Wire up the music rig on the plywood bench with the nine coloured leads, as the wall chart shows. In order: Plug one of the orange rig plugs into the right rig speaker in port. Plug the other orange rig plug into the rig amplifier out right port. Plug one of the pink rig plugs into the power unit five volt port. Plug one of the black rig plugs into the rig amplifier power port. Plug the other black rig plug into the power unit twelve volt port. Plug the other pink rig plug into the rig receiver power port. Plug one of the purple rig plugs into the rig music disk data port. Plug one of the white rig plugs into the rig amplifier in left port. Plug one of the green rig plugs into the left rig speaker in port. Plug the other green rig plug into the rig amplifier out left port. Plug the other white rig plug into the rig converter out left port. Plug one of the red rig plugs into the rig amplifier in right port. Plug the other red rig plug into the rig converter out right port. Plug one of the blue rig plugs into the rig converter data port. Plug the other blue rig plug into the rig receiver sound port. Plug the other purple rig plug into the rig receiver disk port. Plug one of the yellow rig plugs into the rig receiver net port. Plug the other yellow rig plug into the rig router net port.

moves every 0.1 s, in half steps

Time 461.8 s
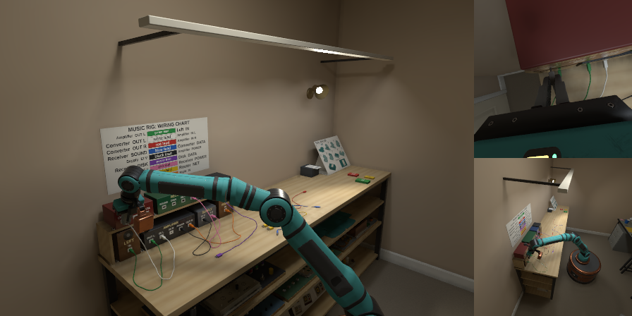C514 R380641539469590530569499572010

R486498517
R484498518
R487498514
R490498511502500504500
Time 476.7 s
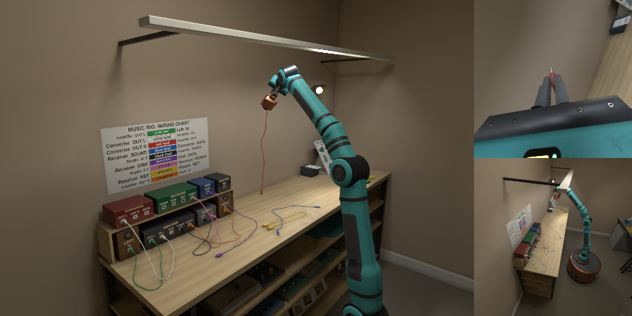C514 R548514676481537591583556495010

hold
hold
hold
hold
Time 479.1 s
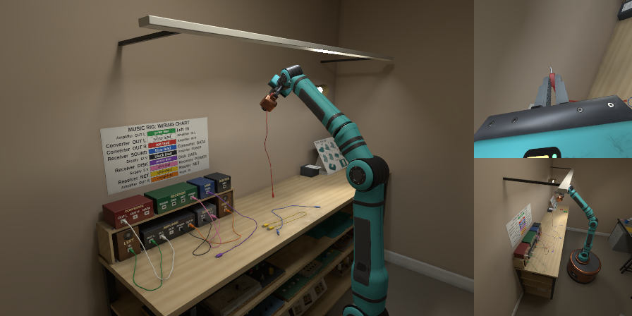C514 R543515653470536588578563501010

R465506321487470506500
R462508320486466502500
R462508320487464499500
R460512326487462499500
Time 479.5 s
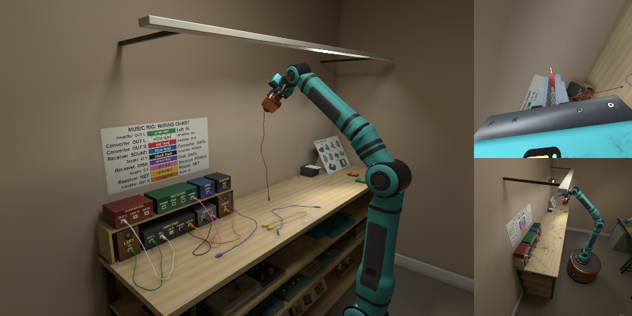C514 R537516624454541579576564510010

R456518332487462499500
R447532342488462498500
R439544354488464498500
R432558366489466496500
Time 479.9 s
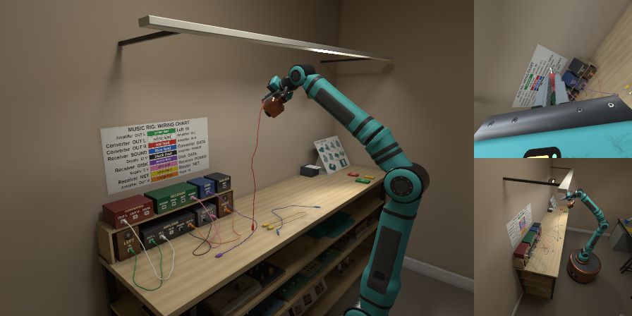C514 R527522598440546566573565521010

R427568377489468496500
R424570385490470491500
R423568392489470490500
R421568403488472483500
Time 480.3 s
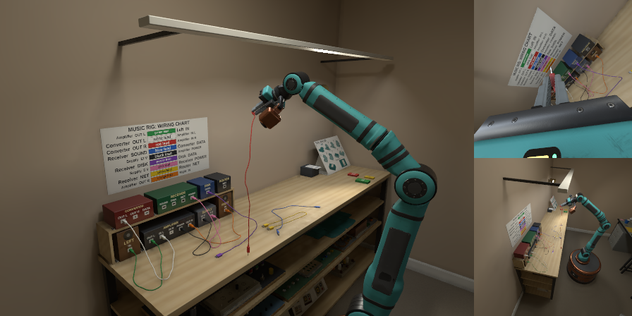C514 R515533580433552552572563530010

R420574415488474477500
R415592434488478468500
R414612452490480461500
R414636472494480455500
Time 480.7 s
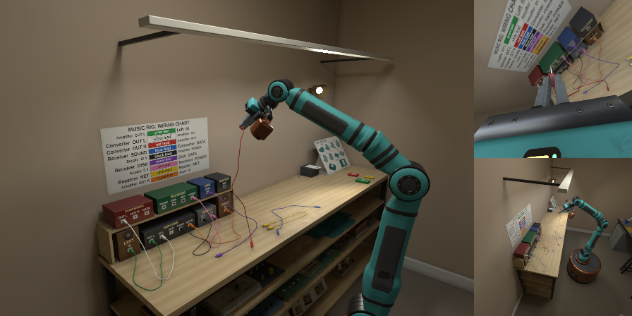C514 R501549570437566541578552536010

R414652483494480450500
R415660491496480450500
R416660493496482450500
R415660495499480452500
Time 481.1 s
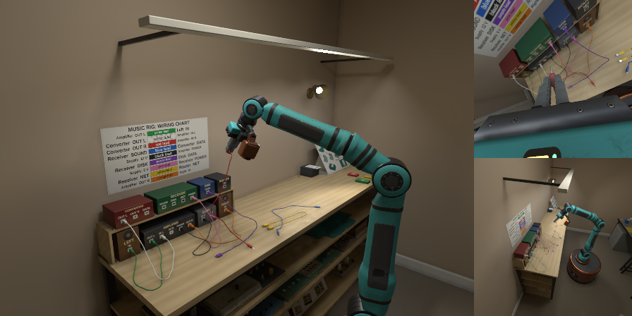C514 R488572569452581534585532543010

R414658498501480456500
R412656499506478463500
R412654499509478470500
R411654501512478477500
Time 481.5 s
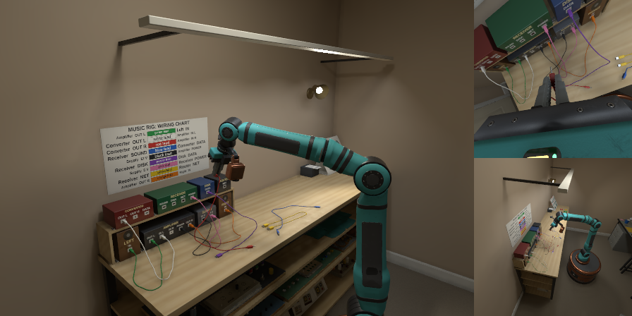C514 R471602569469590531583510555010

R409654500514476487500
R407652501515476496500
R407652501516476502500
R405650502516478506500
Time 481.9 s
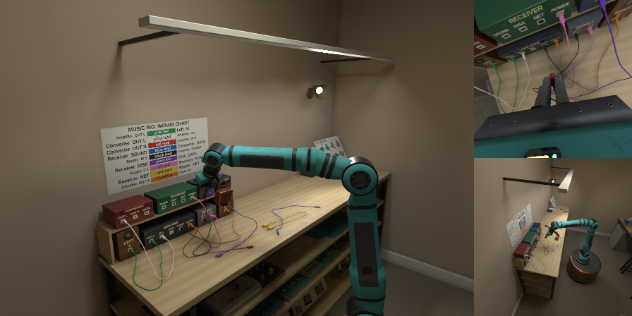C514 R455628569468588535575501566010

R403650503515480509500
R401652503511486510500
R400654506508490508500
R402652514
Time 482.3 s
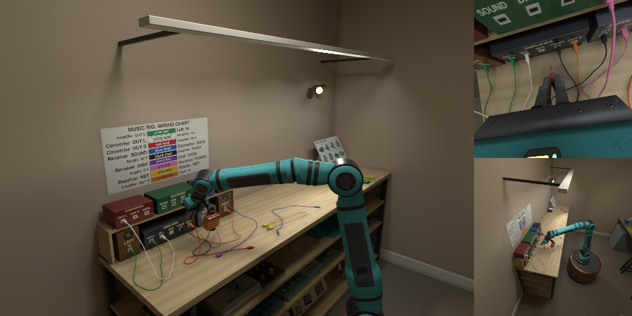C514 R439653570462584538570500572010

R404642524502498504500
R418616531
R435586532
R456552530
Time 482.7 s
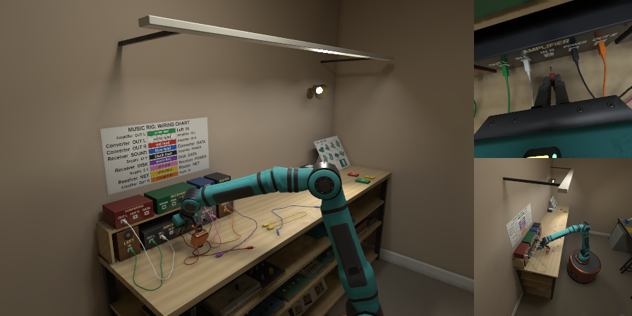C514 R426672574461584538570500572010

R473528523
R485512515
R493502509
R498498505
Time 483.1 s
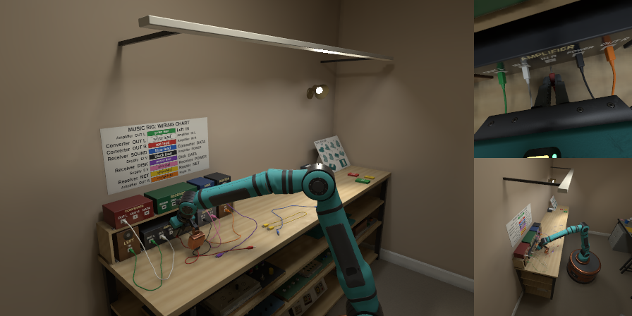C514 R422676578461584538570500572010

R500496504
R501496502
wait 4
R503496503
R504496505
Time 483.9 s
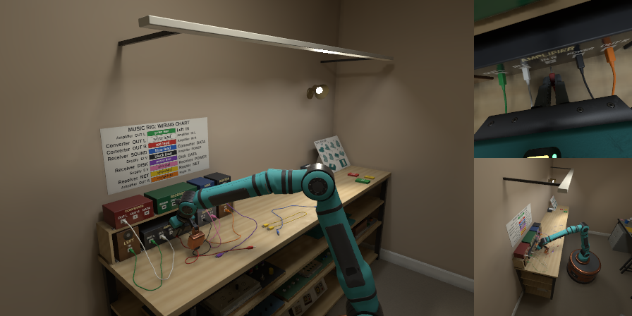C514 R422676578461584538570500572010

hold
hold
hold
R501498502
R500496504
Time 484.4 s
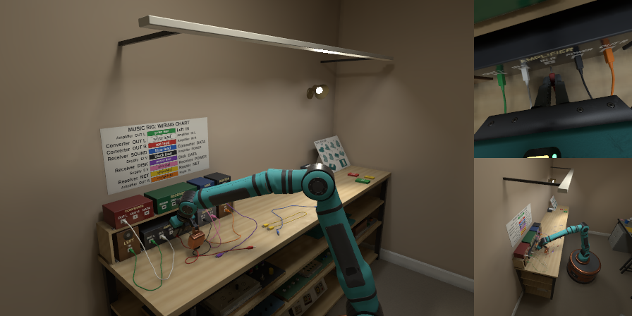C514 R422676578461584538570500572010

R499496507499500498500
R496496511
R494498511
R492498512499500498500
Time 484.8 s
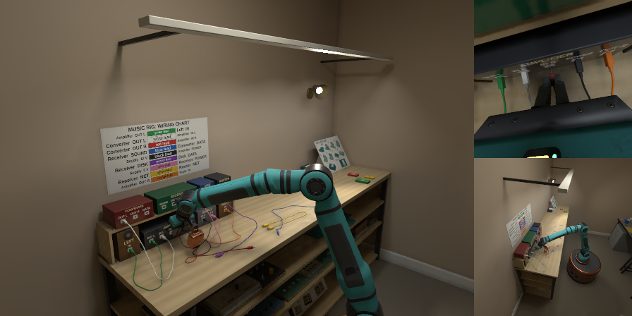C514 R421676580462584538570500572010

R493498509
hold
R496496506501500502500
hold
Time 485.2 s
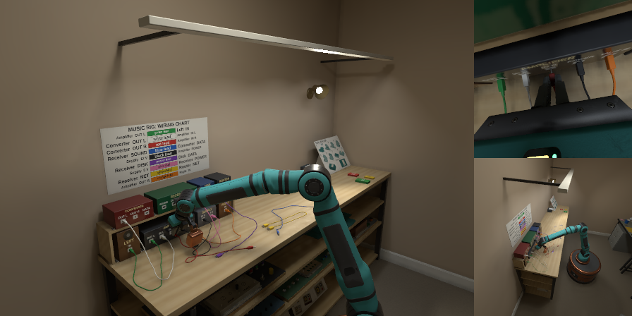C514 R420676581462585537569500572010

hold
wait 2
R498496505
R495496509
R490496513
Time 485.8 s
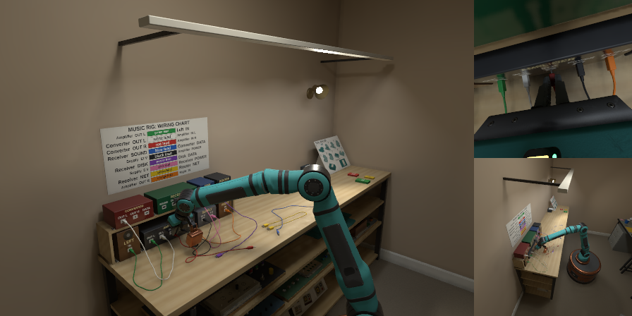C514 R420676581462585536569500572010

R487498514
R486498517
R486500517
hold
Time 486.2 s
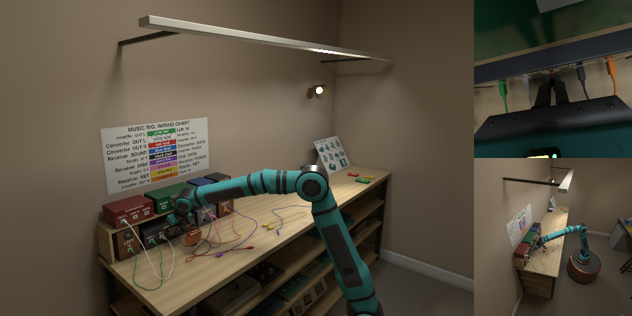C514 R418675582463585536569500572010

R494500507
R499500503
R503500501
R506500498
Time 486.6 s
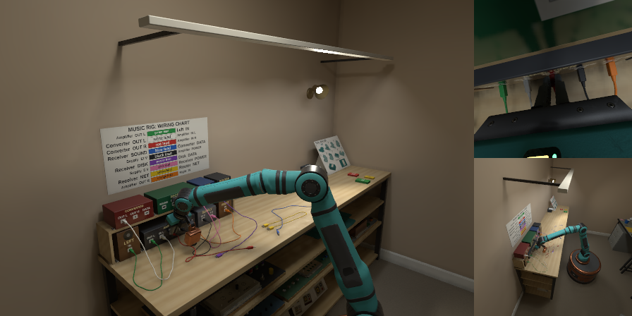C514 R418675583462585536569500572010

hold
hold
hold
R508498499
R509498496
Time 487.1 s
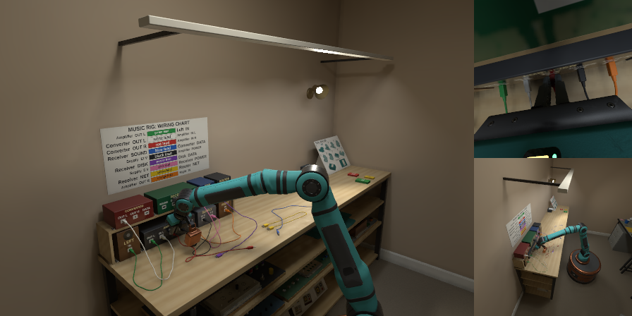C514 R418675583461584537569500572010

R514498492
R520498485
R524498481
R526498480
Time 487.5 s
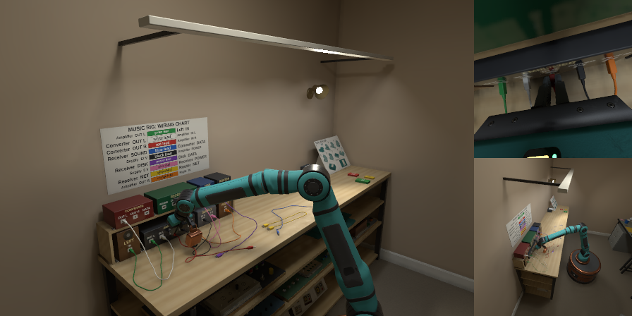C514 R419675582461584538569500572010

R523498483
R515498489
hold
hold
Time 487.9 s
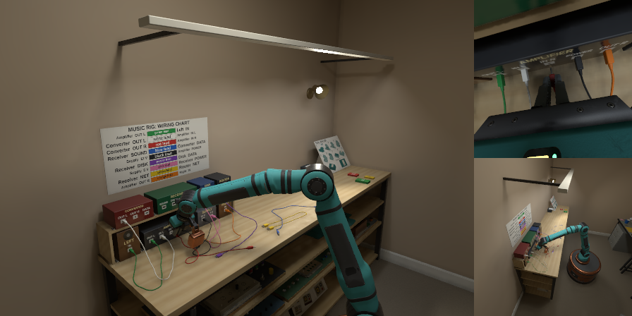C514 R422676579462585537569500572010

hold
hold
R504496498501500502500
R502496499
R499494503503500503500
